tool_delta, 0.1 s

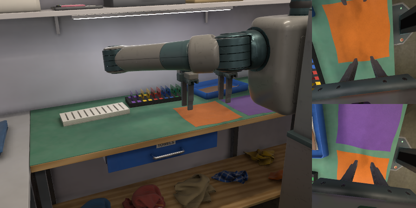R 315 475 1349, 1 100 0, 36 -1 -93, 50. L 127 476 1278, 0 100 0, 35 0 -94, 50. Base. Camera 534, -1 34 94, 100 4 0

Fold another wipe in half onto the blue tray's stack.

R500500515 L500500515 B500500500
